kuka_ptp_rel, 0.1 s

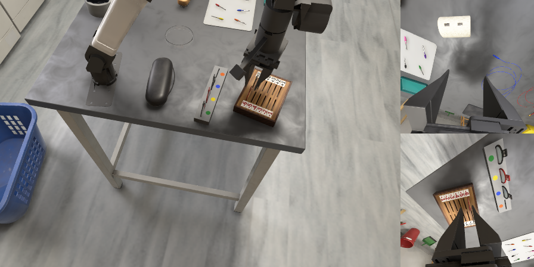R joints -6 34 68 79 90 -69, 454 -384 90, -1 0 -100, -89 46 1, 21. L joints -1 26 76 79 86 1, 400 291 111, -1 -7 -100, -3 100 -7, 75. Camera 320 -828 620, 2 49 -87, 100 1 3

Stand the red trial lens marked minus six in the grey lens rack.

R: PTP_REL {A1 0.65, A2 0.23, A3 0.00, A4 -0.12, A5 0.00, A6 -0.06}
R: GRIP(18.0)
